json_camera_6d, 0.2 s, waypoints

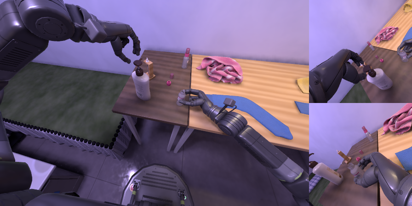R 139 -29 516, -91 -8 41, 32 -78 55, 34, tips 15 19 125, 23 69 126, 6 67 125, -10 40 66, -21 39 60. L -82 -171 378, 21 35 91, -58 80 -18, 28, tips 15 -25 124, 24 -68 126, 6 -68 125, -10 -40 66, -21 -39 60. Base. Camera 459, -3 -58 -81
{"right": {"position": [0.139, -0.029, 0.516], "rotation": [-0.269, -0.626, -0.732, 0.315, -0.776, 0.547], "gripper": 0.034, "thumb": [0.015, 0.019, 0.125], "index": [0.023, 0.069, 0.126], "middle": [0.006, 0.067, 0.125], "ring": [-0.010, 0.040, 0.066], "little": [-0.021, 0.039, 0.060]}, "left": {"position": [-0.082, -0.171, 0.378], "rotation": [0.788, 0.490, -0.374, -0.579, 0.796, -0.176], "gripper": 0.028, "thumb": [0.015, -0.025, 0.124], "index": [0.024, -0.068, 0.126], "middle": [0.006, -0.068, 0.125], "ring": [-0.010, -0.040, 0.066], "little": [-0.021, -0.039, 0.060]}, "base": [0.000, 0.000, 0.000]}

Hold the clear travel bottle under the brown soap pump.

{"right": {"position": [0.139, -0.029, 0.516], "rotation": [-0.269, -0.624, -0.733, 0.315, -0.777, 0.545], "gripper": 0.015, "thumb": [0.017, 0.047, 0.117], "index": [0.022, 0.055, 0.122], "middle": [0.006, 0.059, 0.121], "ring": [-0.010, 0.040, 0.063], "little": [-0.021, 0.039, 0.057]}, "left": {"position": [-0.082, -0.171, 0.378], "rotation": [0.788, 0.490, -0.374, -0.579, 0.796, -0.176], "gripper": 0.028, "thumb": [0.015, -0.026, 0.124], "index": [0.024, -0.068, 0.126], "middle": [0.006, -0.069, 0.125], "ring": [-0.010, -0.040, 0.066], "little": [-0.021, -0.039, 0.060]}, "base": [0.000, 0.000, 0.000]}
